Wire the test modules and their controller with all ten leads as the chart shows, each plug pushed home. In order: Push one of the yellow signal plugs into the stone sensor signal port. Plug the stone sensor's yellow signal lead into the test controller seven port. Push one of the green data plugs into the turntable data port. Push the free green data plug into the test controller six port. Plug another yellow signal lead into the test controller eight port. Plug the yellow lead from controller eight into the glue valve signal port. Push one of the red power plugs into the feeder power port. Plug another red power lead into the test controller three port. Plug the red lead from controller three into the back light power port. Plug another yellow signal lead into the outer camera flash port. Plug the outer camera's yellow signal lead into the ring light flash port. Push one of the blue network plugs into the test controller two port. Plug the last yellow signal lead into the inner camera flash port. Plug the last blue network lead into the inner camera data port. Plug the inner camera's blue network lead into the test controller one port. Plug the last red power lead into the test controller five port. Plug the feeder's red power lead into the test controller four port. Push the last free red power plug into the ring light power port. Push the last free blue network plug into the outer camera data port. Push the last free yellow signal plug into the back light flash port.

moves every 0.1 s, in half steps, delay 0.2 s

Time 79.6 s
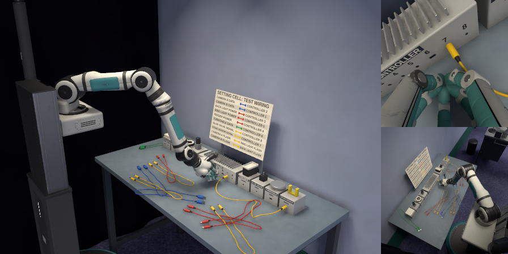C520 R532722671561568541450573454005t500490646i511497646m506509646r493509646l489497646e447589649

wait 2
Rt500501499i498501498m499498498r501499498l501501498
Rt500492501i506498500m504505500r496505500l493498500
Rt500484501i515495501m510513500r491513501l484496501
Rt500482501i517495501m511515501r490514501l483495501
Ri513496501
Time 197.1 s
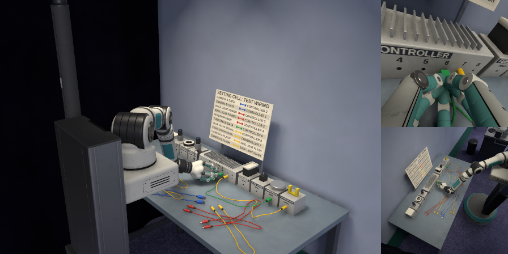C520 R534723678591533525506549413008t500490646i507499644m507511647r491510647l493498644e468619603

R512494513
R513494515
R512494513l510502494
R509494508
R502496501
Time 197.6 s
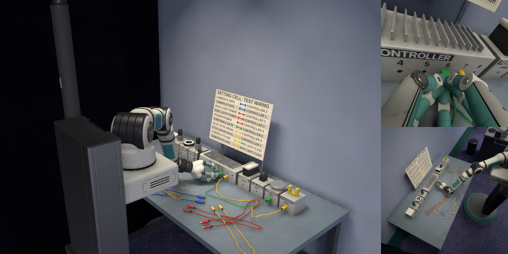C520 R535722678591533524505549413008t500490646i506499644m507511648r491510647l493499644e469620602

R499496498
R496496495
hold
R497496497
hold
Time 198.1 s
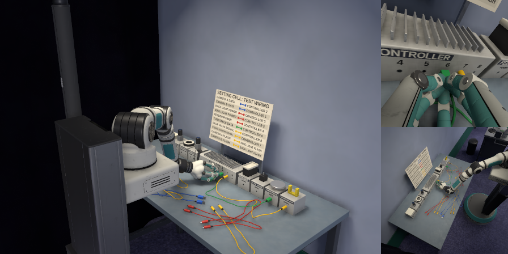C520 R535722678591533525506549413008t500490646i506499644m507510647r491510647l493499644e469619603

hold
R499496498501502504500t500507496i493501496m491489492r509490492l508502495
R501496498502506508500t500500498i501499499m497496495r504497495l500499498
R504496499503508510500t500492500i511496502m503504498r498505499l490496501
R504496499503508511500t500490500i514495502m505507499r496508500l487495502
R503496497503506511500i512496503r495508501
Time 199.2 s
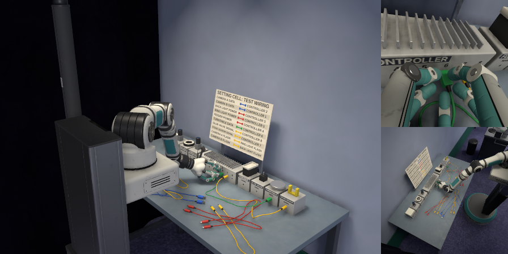C520 R535722679588542520494552415027t500479646i520494647m512517646r487518646l480493646e470615603

R485482507505504511500r499500500
R479474506511506516500t500501500i498500500m499499500r500499500l501501500
R470458497518504520500t500503500i497501500m498498500r503495500l503501500
R464444484521500521500
R474444468504490520500t500501500i498501499r501498499
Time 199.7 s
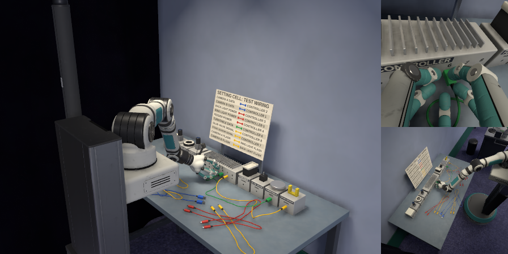C520 R533719680585549518486555418028t500479646i520493647m512517646r486520647l480493646e469609604

R489456455482480518500t500504498i493502496m496495497r504495496l506502497
R505468440468472520500t500500501i499500500m500500501r501499500l500501500
R511474426465470521500t500500501i501500501m501501501l499500501
R515480412465468523500i503499502
R516484406468468524500
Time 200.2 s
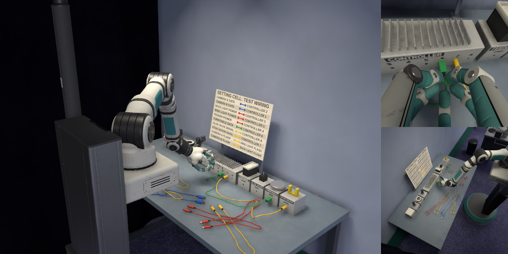C520 R527708672572565525486549414017t500483646i515495645m509513645r490514645l485495645e472581601

R519488402472468525500
R521492402476468526500
R522496399479470527500
R522498399483472526500
R523502401489474526500
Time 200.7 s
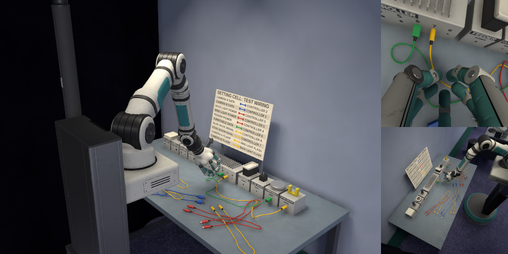C520 R531705648548584523506523403021t500482647i517494647m511515647r489515647l483494647e484561590

R522504408493476525500
R516502435498484521500
R507502460503494516500
R500502479501498510500
hold
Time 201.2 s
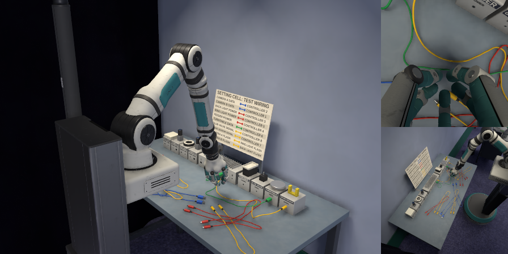C520 R535706625523595523523518404021t500482647i517494647m511515647r489515647l483494647e498553577

hold
hold
hold
R501498496
hold
hold
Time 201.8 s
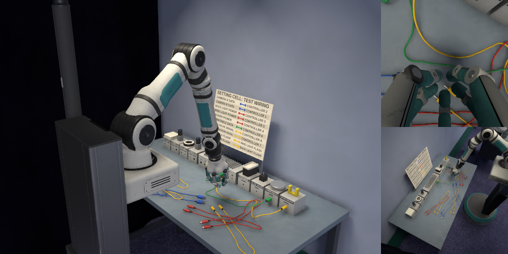C520 R535706623518595524523519405021t500482647i517494647m511515647r489515647l483494647e500552576

hold
hold
hold
R497500497
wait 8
R502502487507504517500
R508506472514506533500
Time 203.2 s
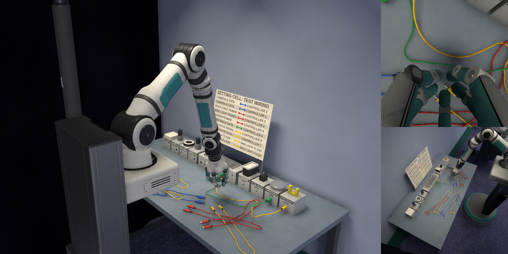C520 R535706623518595524523519405021t500482647i517494647m511515647r489515647l483494647e500553576

R515512445517494535500
R517516426517480528500
R516520416520472523500
R516522414523474520500
R516522414528478517500
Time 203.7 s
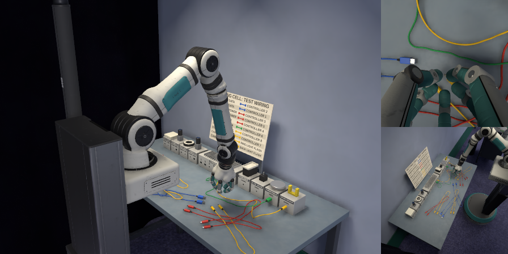C520 R538709612493593535523536410021t500482647i517494647m511515647r489515647l483494647e512555567

R515520418531480512500
R513518433528486508500
R509512453522492504500
R503506476
hold
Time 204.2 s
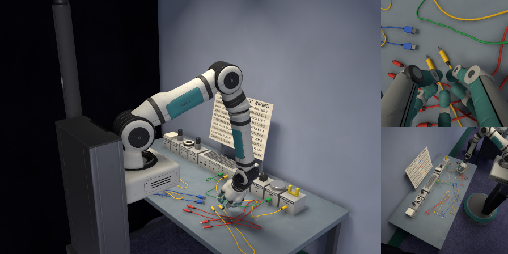C520 R541714592475580554532560426021t500482647i517494647m511515647r489515647l483494647e529565549

R498498501500500500500
hold
R499502502t500498500i501500500m501501500r499501500l499499500
R492520523i502499500l498499500
R487538546
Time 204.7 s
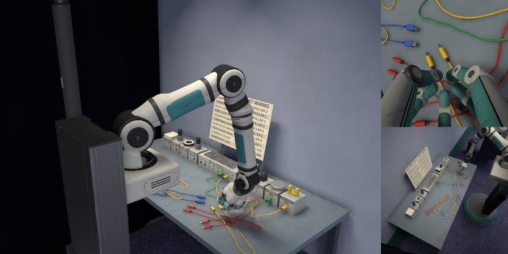C520 R541715591475579556533562429021t500482647i517494647m511515647r489515647l483494647e532567546

R484548559
R486548557
R488538535
R493524512
R498512501
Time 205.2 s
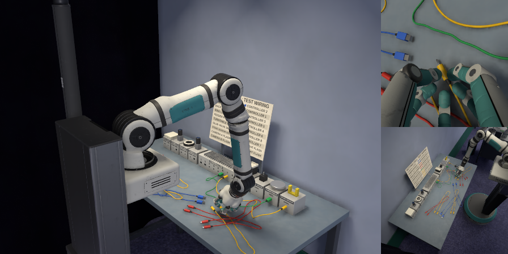C520 R538726604474579556533562429024t500480647i519493647m512516647r488516647l481494647e531577555

R499508498
Rm501503502r499504502
Rt500502500i498501500m500503502r501503502l502501500
Rt500506500i495502500m498500502r503500502l505502500
Rm498500502
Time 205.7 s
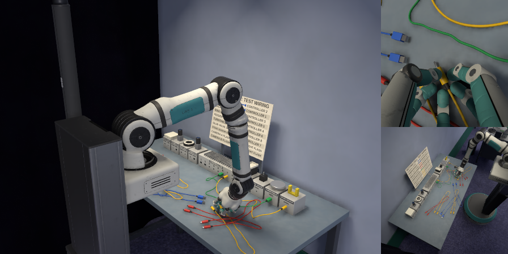C520 R538728604475579556533562429019t500480647i519493647m511512645r488512645l481494647e531580557

Rt500506500i495502500m498499502r503499502l505502500
Rt500505500i495502500m497499501r503499501l506502500
Rt500501499i498501499m499501500r502501500l502501499
R498502499t500505497i493502496m495497497r505497497l507502496
Rt500508495i488504493m492492494r508492494l512504493
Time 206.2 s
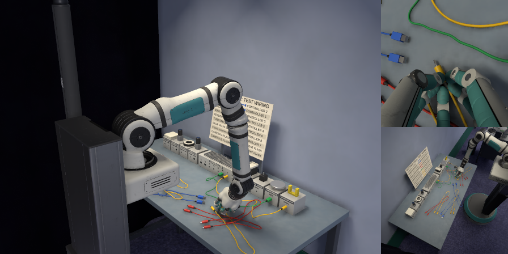C520 R538728604475579556533562429008t500488647i513496647m509509646r491508647l487495648e531580557

Rt500510495i485505492m490490493r510490493l515505492
R498500499m490490493r510490493l514505492
Ri489504494m491492494r509492494l512505493
Rt500504498i494503496m494496496r506496496l507503496
hold
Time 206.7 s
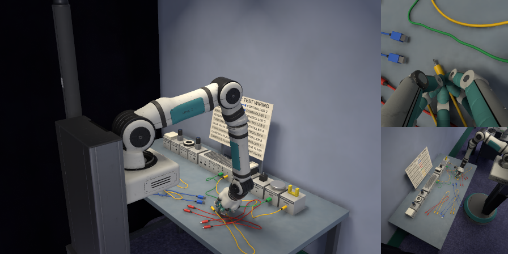C520 R538729604475579556533562429004t500491645i510496646m508507646r492507646l489496646e531581557

R498502499t500504498
Ri493503496
Rm494496497
R499500498
R499496498
R498492499
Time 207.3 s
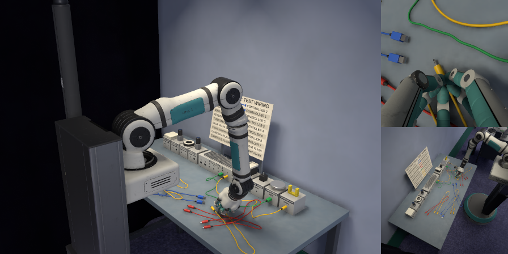C520 R538729604475579556533562429004t500491646i511496646m508507645r492507646l489496646e532581557

R497488503m494495496
R494484508t500505497i491503495m493494495r507494495l509503494
R489482518t500506497i490504494m492493494r508493494l510504494
R486480529t500507496i489504493m492492493r508492493l511504493
R481476541t500504498i493503496m494495496r506495496l507503496
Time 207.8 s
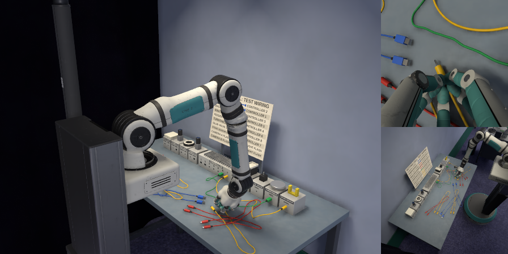C520 R537726606475579556533562429005t500491645i511496646m508508646r492508646l489496646e531579558

R475472547
R474468552
R476462551t500499501i500500501m499502500r501501500l501500500
R479456540t500499500i498501499m497499499r503499499l503501499
R485452527t500504498i492503496m494494496r506494496l508503496
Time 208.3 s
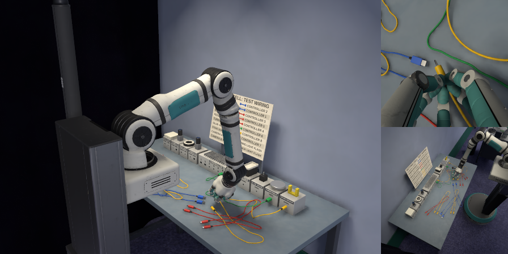C520 R532720618475579556533562428005t500491646i511496646m508508646r492508646l489496646e524573565

R493468512t500507496i489503493m492492494r508492494l511504493
R497488503t500507496i489504493m492491493r508491493l511504493
Rt500504498i493502496m494495496r506495496l508503496
R499498498m494495496
hold
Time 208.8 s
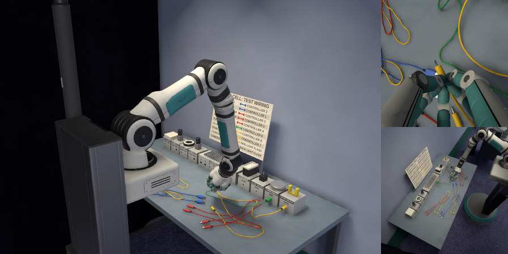C520 R529712624475579556533562428004t500492645i510497646m508508646r492508646l489497646e519566567

R499494498498502501500
R501482502492508500500
R500468508484516501500i492503496m493494496r506494496l508503495
R501462516477524499500t500505497i491503495m493493495r507493495l510503494
R501464523472530496500l509503494
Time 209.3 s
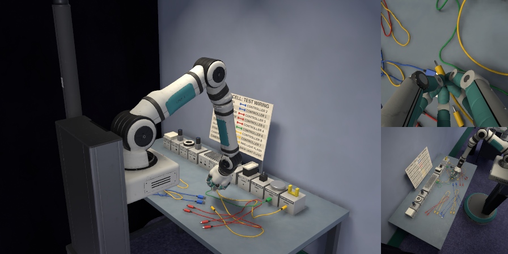C520 R529710624477581554530559425005t500491646i511496646m508509646r492508646l489496647e518565568

R502468527473534493500t500499501i499500500m497500500r502500500l501500500
R505476530478536490500t500498501
R504482528482536489500m496499500r503500500
R504488526488536489500r504499499
R506490525495536489500m498498499r502499499
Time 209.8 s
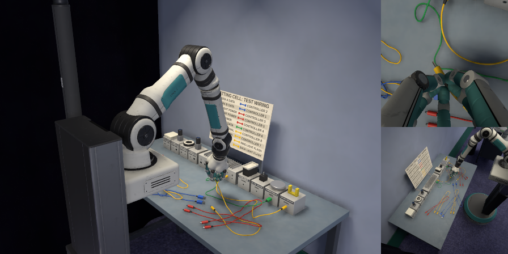C520 R530703631495592539507539408008t500489647i512496647m508510648r492510647l488496648e505554572

R506494525497534489500m499499499r501499499
R505496524498530488500
R502498514499520490500
R499498504500510494500
R499498498
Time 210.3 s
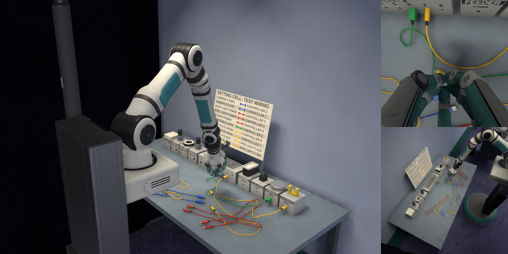C520 R532701638515593533483535408007t500489647i512496647m507510648r493509647l488496648e497552577

hold
hold
hold
hold
hold
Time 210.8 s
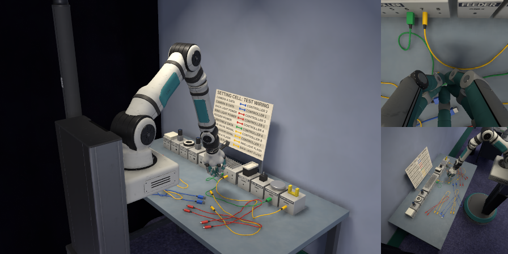C520 R533701638517593532481535408007t500489647i512496647m507510648r493510647l488496648e496553578

hold
hold
hold
R499498498501502498500
hold
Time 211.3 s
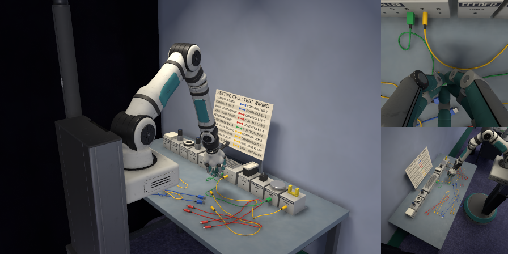C520 R533701638517593532481535408007t500489647i512496647m507510648r493510647l488496648e496553578

hold
hold
hold
R499498496500500500500
hold
hold
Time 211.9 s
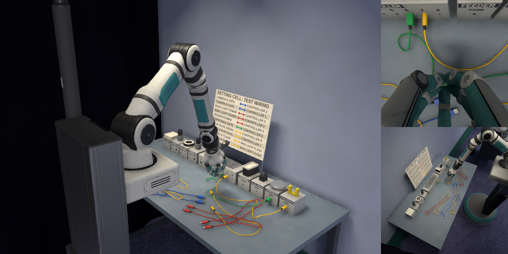C520 R533701639518593532481535408007t500489647i512496647m507510648r493510647l488496648e495553579

hold
hold
R499498496498504494500
R498496501500508485500
R497496503501510481500
R497496503501510481500
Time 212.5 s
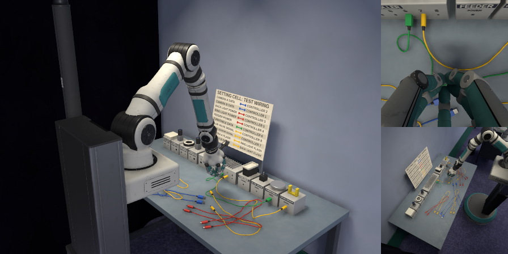C520 R533701639522593531480535408007t500489647i512496647m507510648r493510647l488496648e495552579

R499498504503512482500
R502496512510522484500
R504496520521532487500
R506504525528536489500
R509514531535536492500
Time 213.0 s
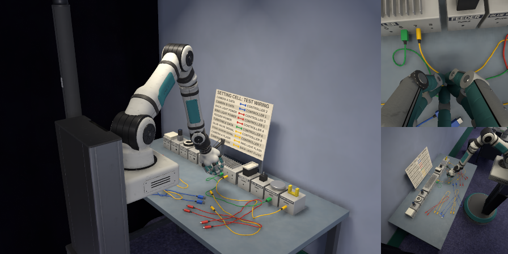C520 R533700642540587530472543414007t500489647i512496647m507510648r493510647l488496648e489554583

R515530535540536494500
R517550537541532498500
R523568535536526502500
R526578530530522503500
R523568520521514502500
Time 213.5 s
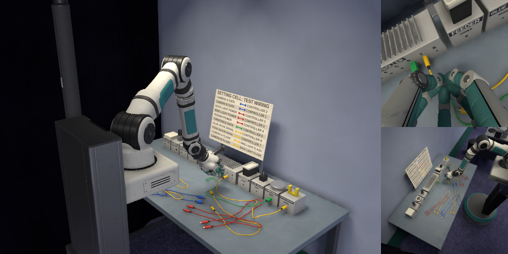C520 R537709652555573541452568444007t500489647i512496647m507510648r493510647l488496648e488566591

R516550510513508500500
R509526503506504500500
hold
hold
R499498496
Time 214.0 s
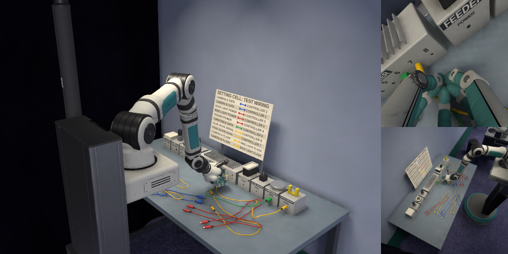C520 R542722656558567545446574459007t500489647i512496647m507510648r493510647l488496648e491584596

Rt500499500i499500499m500500499r500500499l501500499
Rt500496500i503499499m502503499r498503499l497499499
Rt500492500i506498499m504505499r496506499l494498499
Rt500490500i508497500m506508500r495508500l492498499
Rt500489500i510497500m507509500r494509500l490497500
Rt500489500i511497500m507510500r493509500l489497500
Rt500492500i509497500r494508500l491497500
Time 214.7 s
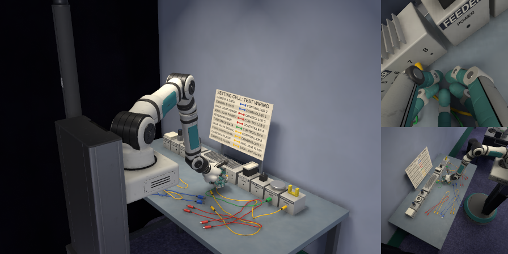C520 R542722656558567545446574459019t500482647i517494646m510514646r490514646l483494646e491584596

Rt500495500r496505501
hold
hold
Rm501501500
R496486493
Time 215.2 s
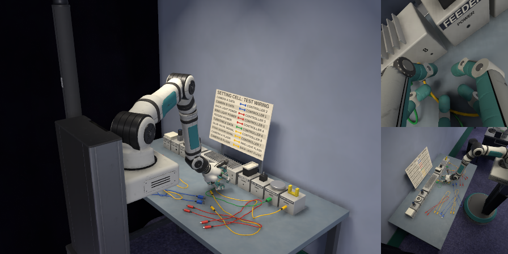C520 R542722656558567545446574459043t500470646i528491646m517524646r483524646l472491646e491584596

R488470489t500501500i499500500m500499500r501499500
R477454480t500504500i496502500m497496500r503496500l504501500
R466446470t500508500i493503500m495494500r505494500l507502500
R466452469t500510500i490503500m494492500r503496500l510503500
R471466473t500505500i495501500m497496500r503496500l504502500
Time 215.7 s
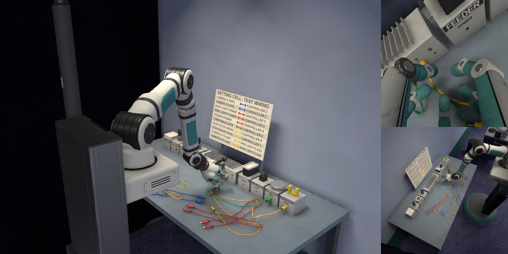C520 R538716653558567545447574459038t500472647i526491647m516522646r484522647l473491646e489578595

R483482484t500504500i495501500m497496500r503496500l505502500
Rt500503499i496501498m498497498r503496498l503501498
R499498496t500501500i499501500m500499500r501499500l501500500
Ri499501500m500499500r501499500l501500500
R501498496i501500501m501501501r499501501l499499501
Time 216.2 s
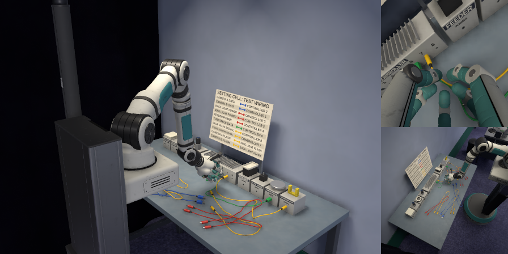C520 R533710649558567545446574459021t500481646i518494646m511515646r489515646l482494646e486570594

R503496491503516503500t500501500i499500500m499500500r501499500l501500500
R506496479502534508500t500501500r500499500
R509492468503548510500
R514490456505554511500
R518490449508558512500
R523490443508560512500
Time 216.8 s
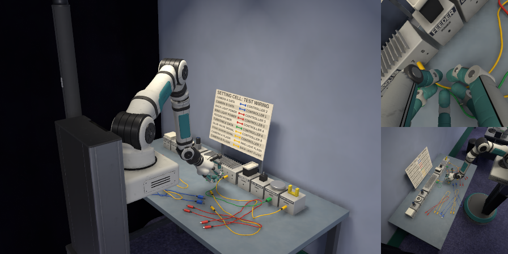C520 R535709645564570533436572473021t500482646i517494646m511515646r489515647l482494646e484569594

R524488441507560510500
R523488437509558510500
R523490437511558507500
R525488436511558507500
R524488434512558505500
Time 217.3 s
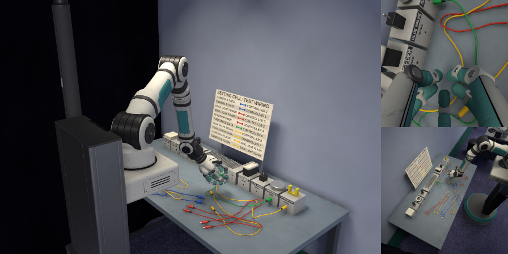C520 R540707630566575504426565516021t500482646i517494646m511515646r489515647l482494646e485565592

R524488434514558504500
R524490434513558502500
R527488436513558500500
R525488436513558500500
R525490436514558498500
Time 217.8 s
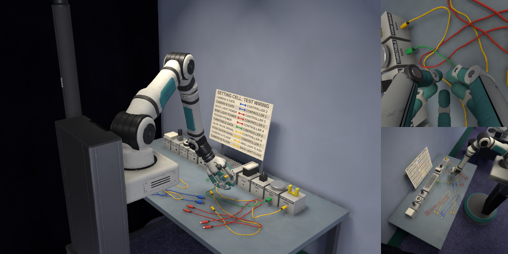C520 R546705613558579480444557560021t500482646i517494646m511515646r489515647l482494646e491562588

R525490436513558496500
R523490439511558495500
R523490443510558493500
R519490446510558493500
R515492460508548493500
